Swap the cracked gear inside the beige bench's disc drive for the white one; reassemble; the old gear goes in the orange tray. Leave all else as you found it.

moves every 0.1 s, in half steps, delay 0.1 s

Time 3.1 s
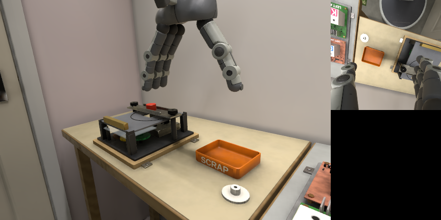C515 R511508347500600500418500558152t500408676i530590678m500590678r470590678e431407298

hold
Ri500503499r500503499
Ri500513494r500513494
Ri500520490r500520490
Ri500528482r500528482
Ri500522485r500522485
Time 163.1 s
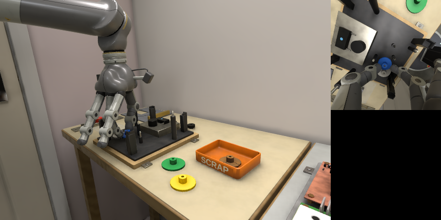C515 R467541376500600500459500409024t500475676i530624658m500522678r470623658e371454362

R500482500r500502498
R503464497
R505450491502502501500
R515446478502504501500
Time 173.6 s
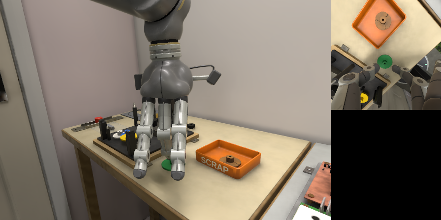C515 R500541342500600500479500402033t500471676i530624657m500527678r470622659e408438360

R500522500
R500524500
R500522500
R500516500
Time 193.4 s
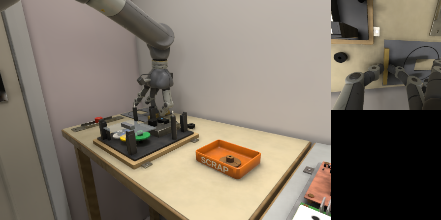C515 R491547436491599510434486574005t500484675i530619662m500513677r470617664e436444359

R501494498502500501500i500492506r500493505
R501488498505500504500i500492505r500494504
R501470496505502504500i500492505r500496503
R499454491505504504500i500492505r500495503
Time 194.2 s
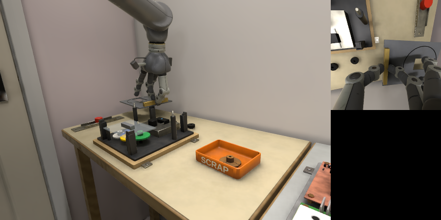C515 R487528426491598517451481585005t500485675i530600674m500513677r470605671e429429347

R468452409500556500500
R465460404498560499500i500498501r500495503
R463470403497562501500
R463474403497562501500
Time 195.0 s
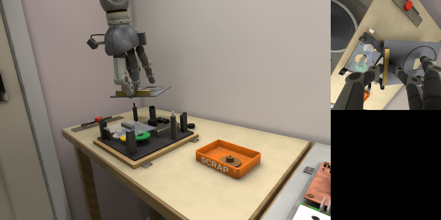C515 R472515386506598518536481591005t500485675i530598675m500513677r470599675e412405303

R473488428498548499500
R475500429498546499500
R476514432498544499500
R482538446498534499500
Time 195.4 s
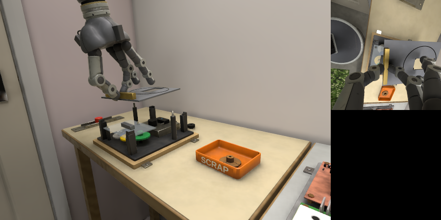C515 R466515370512598514565481573005t500485675i530598675m500513677r470599675e417404281

R487556465500522500500
R493552485500512500500
R498534493
R499516497
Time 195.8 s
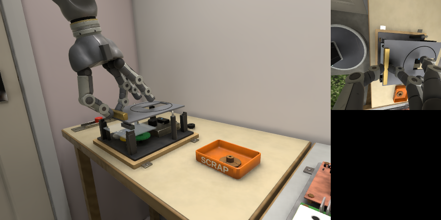C515 R465525365514598513573481566005t500485675i530598675m500513678r470599675e416404283

hold
hold
hold
R500506500
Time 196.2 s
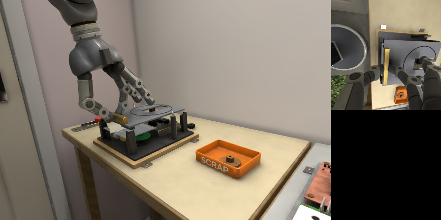C515 R464526365514598513573481566005t500485675i530598675m500513677r470599675e416404283

R500514500
R500518500
R500514500
R500508500
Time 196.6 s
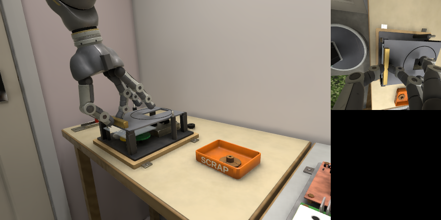C515 R464530365514598513573481566005t500485675i530598675m500513677r470599675e416404286

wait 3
Rt500511496m500481492
Rt500499500m500499500
Rt500498500m500501500
Rt500497500m500502500
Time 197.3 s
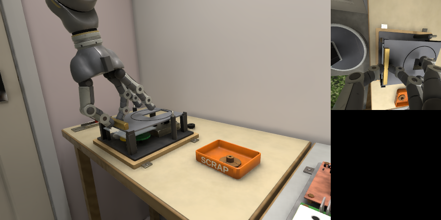C515 R464530365514598513573481566009t500483675i530598675m500515678r470599675e416404286

Rt500497499m500503499
Rt500498500
hold
Ri500511494r500511494
R500494500t500499501i500516490m500501501r500518488
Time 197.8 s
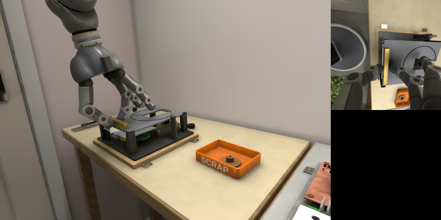C515 R464530365514598513573481566014t500481675i530598675m500518677r470599675e416404286

R500482500t500498501i500520487r500518488
R500474500i500516488r500514490
R500472500t500499500i500511491r500510492
R500480500i500506495r500506494
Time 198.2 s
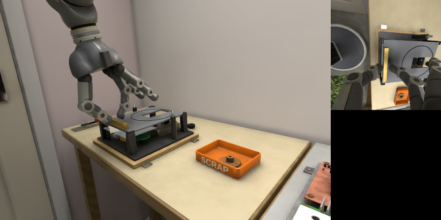C515 R464526365514598513573481566016t500479676i530620662m500519678r470620662e416404282

Rr500505496
R500498500
Ri500504497r500503497
Rr500504496
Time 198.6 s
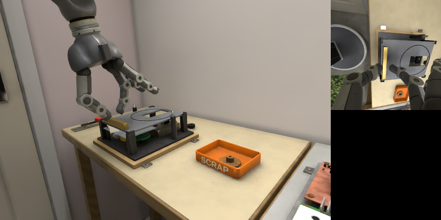C515 R464524365514598513573481566017t500479676i530623659m500519678r470622660e416404281

Rt500496502m500504501r500504496
Rt500479506m500521505
Rt500459507m500546505
Rt500441501m500561500r500503497
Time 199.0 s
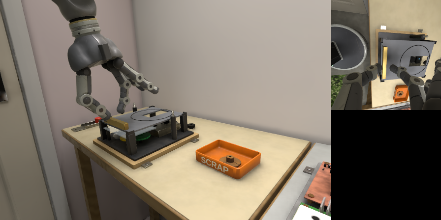C515 R464524365514598513573481566037t500470679i530625657m500530682r470621660e416404281

Rt500446496m500553495r500503497
hold
Rt500480494r500503497
Rt500491496
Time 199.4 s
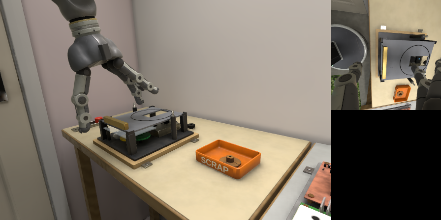C515 R464524365514598513573481566151t500414679i530625657m500588679r470620661e416404281

hold
R498500506497504501500t500505499m500492500r500505495
R492502516497512501500t500510499m500488499
R482504536499524502500t500511499m500490499
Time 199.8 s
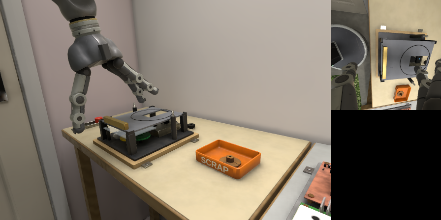C515 R464524366514598512575482564150t500412677i530625657m500586679r470619662e416404284

R470506557499538504500t500509499m500491499
R462508573496550505500t500508500m500489500
R456508584496556505500t500507500m500488500
R455508588500558506500t500507500m500488500
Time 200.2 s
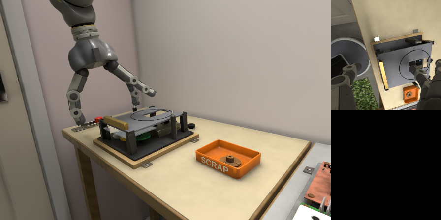C515 R457525379514599505592486537125t500424676i530625657m500572678r470619662e410405303

R456508590500560506500t500507500m500488500
R454508590500560506500t500507500m500488500e461530594
R455510588502560505500t500507500m500488500
R455512588504560506500t500508500m500488500
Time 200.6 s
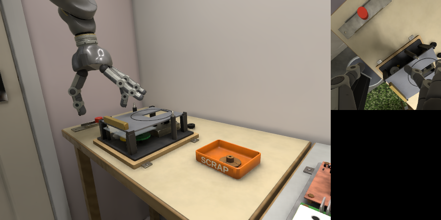C515 R447527399510600498599490491103t500431676i530625657m500558678r470619662e402412324

R457516587504560508500t500509500m500488496
R458522585504558506500t500509500m500488491
R459528583504558506500t500510500m500487485
R462538573504552506500t500510500m500494491
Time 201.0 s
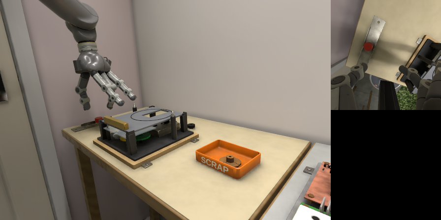C515 R437532418504600497585494447078t500440676i530625657m500542672r470619662e396422341

R472548558505540504500t500510500m500496493
R482546538506526502500t500510496m500498495
R494536517504512501500t500511490
R500522504t500512485
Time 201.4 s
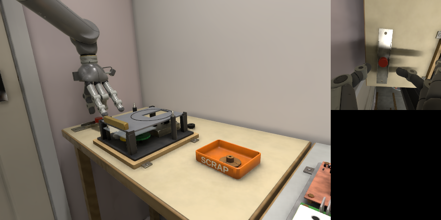C515 R431541430501600498567497426060t500451675i530625657m500535662r470619662e393430351

Rt500511488m500498499r500505495
R501500498t500510498i500496504m500490496r500503497
Rt500499499i500500501m500501500r500505495
Rt500499496r500506495
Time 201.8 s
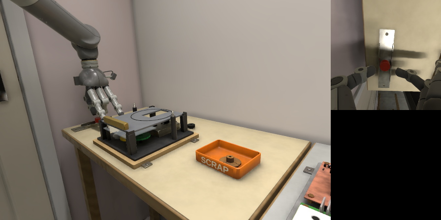C515 R431543430501600498567498426041t500465663i530624658m500530659r470618662e393431351

R500504500m500505502
R500514500i500501499r500503497
R500522500r500503497
R500524500
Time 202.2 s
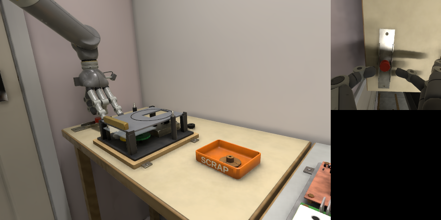C515 R431545430501600498567498426047t500463658i530623658m500534660r470623659e393432352

R501522498i500502498
R500518500
R500512500
R500506500
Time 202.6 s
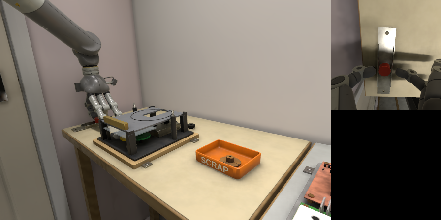C515 R431550430501600498567498426048t500463658i530623659m500534660r470625657e393433353

hold
hold
Rt500504500i500502498m500496500
Rt500505500m500495500
Rm500495500
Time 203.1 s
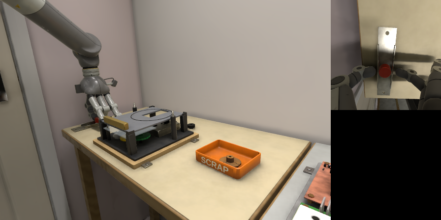C515 R431550430501600498567498426045t500464658i530623659m500533660r470625657e393433353

Rm500495500
Rt500506500m500495500
Rm500495500
Rm500495500
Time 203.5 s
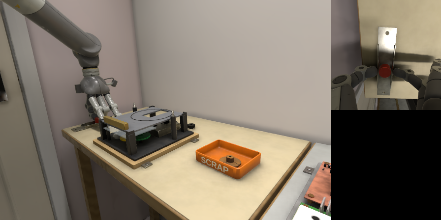C515 R431550430501600498567498426034t500469658i530622659m500527660r470625657e393433353

Rt500501499m500497499
Rt500505497i500499500m500490496r500495504
Rt500509495i500496503m500484492r500493506
R500500500t500511495i500493506m500482491r500493506
R500496500t500512495i500494505m500481491r500492506
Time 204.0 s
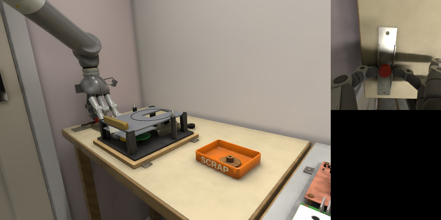C515 R431550430501600498567498426033t500470659i530616664m500526661r470620661e393433353

R500488500502500501500i500495503r500492506
R501470498t500512494i500495503r500492506
R503450497502498501500i500497502r500492505
R512426492502492501500r500492505
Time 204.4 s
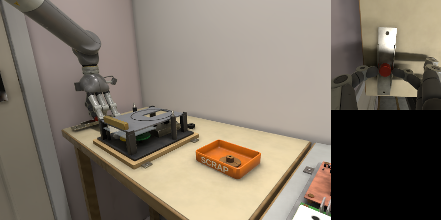C515 R431546430501600499567499426033t500469659i530606672m500526661r470611668e393430350

R523410483500482500500i500503498r500492505
R539412470498470499500r500492505
R554424458497458501500r500492504
R569444447499446502500
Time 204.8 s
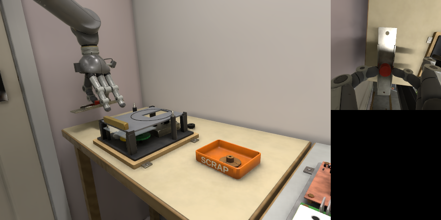C515 R438528425501600500580499439033t500469659i530605672m500526661r470602673e399421340

R578462439500438500500
R581480436498436499500r500497501
R584492435498434499500
R586500434500432500500
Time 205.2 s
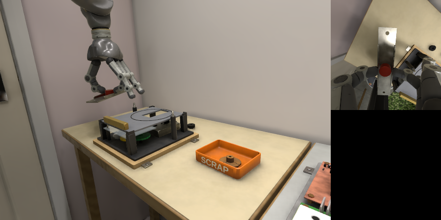C515 R455520411501600500598499483033t500469659i530604673m500526661r470596676e410415330

R587502432500432500500
R584504433498434499500
R581506436498434499500
R578504439500438500500
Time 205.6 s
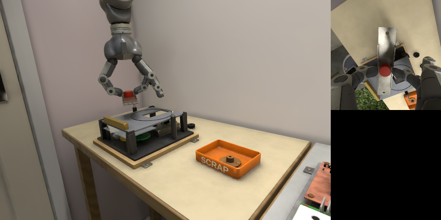C515 R474521396500600500594499534033t500469659i530604673m500526661r470595676e418412324

R570506445500446500500e524500492
R549510460498462499500
R527514480498478499500
R509508493
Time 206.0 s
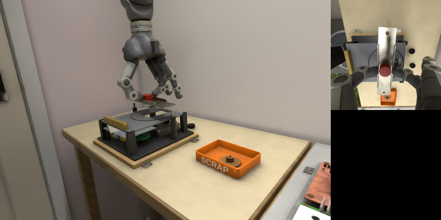C515 R487523386500600500576500565033t500469659i530604673m500526661r470595676e423412323

R503502497
R500498500501500498500
hold
hold
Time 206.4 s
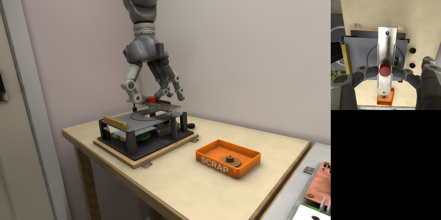C515 R487524385500600501574499567033t500469659i530604673m500526661r470595676e423412323

R500504500
R500508500
R500510500500498500500
R498510499
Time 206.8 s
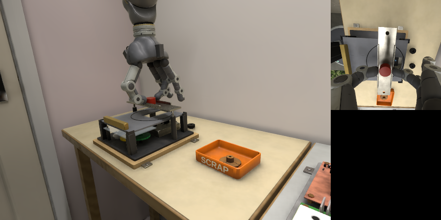C515 R488525386501600500574499567033t500469659i530604673m500526661r470595676e423413324

hold
R500500500
hold
hold
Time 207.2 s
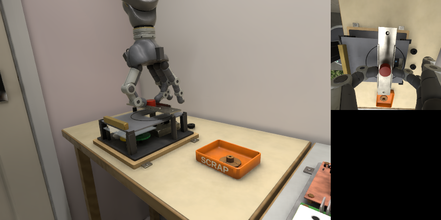C515 R487526385501600501574499567033t500469659i530604673m500526661r470595676e423413324

R500504500
R500510500
R500512500
R500512500
hold
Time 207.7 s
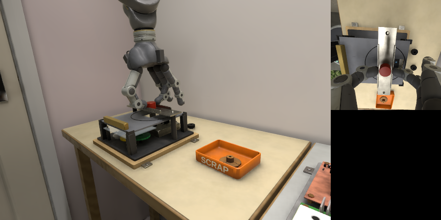C515 R487529386501600501574499567033t500469659i530604673m500526661r470595676e423413325

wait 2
R500500500t500509496i500503498m500486494
Rt500503498i500501499m500495498
Rt500499500i500501500m500501500
Rt500498500i500501500m500502500
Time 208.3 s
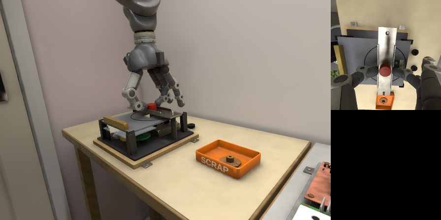C515 R487529386501600501574499568033t500469659i530603673m500526661r470595676e424414325

Rt500496500m500504500
Rt500497500i500505496m500504500r500507497
Rt500499500i500512492r500516491
Rt500500499i500511492r500517490
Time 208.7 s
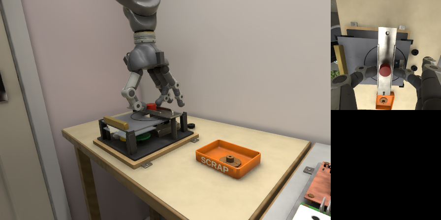C515 R487529386501600501574499568039t500467659i530604673m500529661r470598675e424414325

R500498500t500501499i500517487r500516490
R500488500i500512491r500514490
R502476501500498500500i500509493r500511492
R511466504500490500500i500505496r500508493
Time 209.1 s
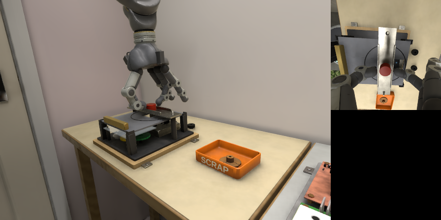C515 R487528386501600501574499568040t500467658i530618663m500530661r470618663e423413324

R524466511500478500500i500505496r500505496
R546478521500456500500
R566494529500436500500
R580512536500424500500i500503497
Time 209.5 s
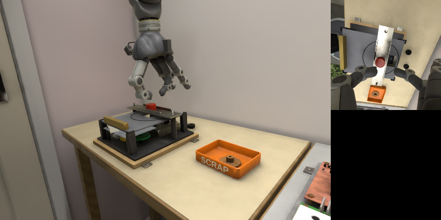C515 R495522389501600501554499584039t500467658i530622659m500530661r470625657e429416328

R584526539500420500500
R579542535502426501500i500503497
R568556529503434499500
R548566520503452499500i500504496
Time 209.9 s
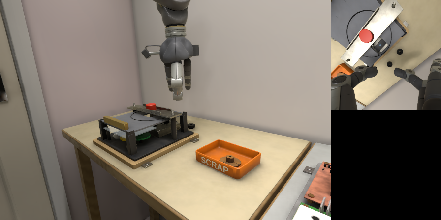C515 R513529397499600501499499600039t500467658i530622660m500530661r470625657e444427337

R527568514503472499500
R514554507503486499500
R506534502501496498500
R500516500i500503497
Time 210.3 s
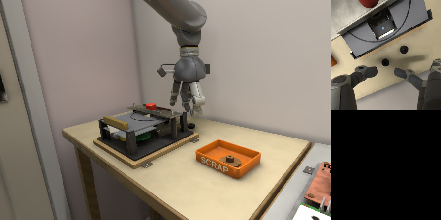C515 R519542399499600501479498598039t500467658i530622659m500530661r470625657e450432340

hold
hold
Ri500505496
R498500499t500505500i500503497m500495499
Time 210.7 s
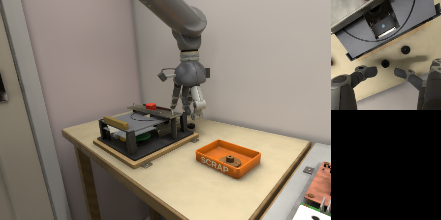C515 R518543399499600501479499598039t500467658i530621660m500530661r470625657e450432341

R498508499t500502499m500496498
R497516501t500505498i500497502m500491496r500497503
R499524502t500499500i500501499m500499500r500500499
R498524499t500503499i500498502m500494498r500498501
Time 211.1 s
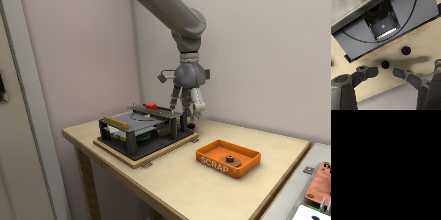C515 R518545400500600501479498598030t500471657i530622659m500524658r470623658e451433341

R499522497t500501501i500502498m500501502r500502498
R500518500t500502499i500500501m500496499r500501500
Rt500506498i500494505m500491497r500496504
Rt500501500i500502499m500502501r500501500
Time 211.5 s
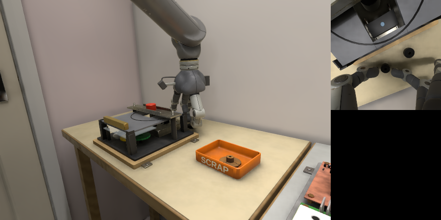C515 R518550400499600501479499598027t500472657i530623658m500522659r470625657e452435342

Rt500500501r500501499
hold
Rt500503501m500497501r500502498
Rt500505501m500496501
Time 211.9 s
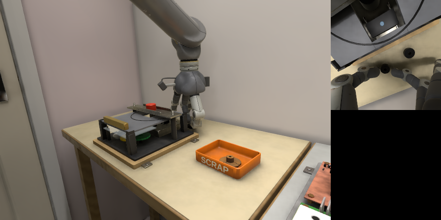C515 R518550400500600501479498598027t500473657i530624657m500524660r470624657e451434342

Rt500506500
Rt500505500m500495500
Rm500495500
Rt500498500m500499500
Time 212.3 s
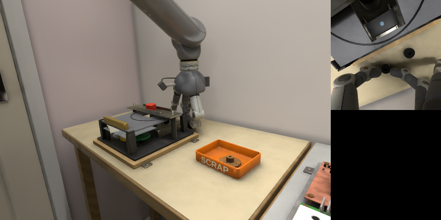C515 R518550400500600501479498598018t500478658i530625657m500519661r470625657e451434342

Rt500500499i500498501m500497498r500498502
Rt500502498i500495504m500494496r500493506
Rt500505498i500493506m500491496
R500496500t500506497i500492506r500492506
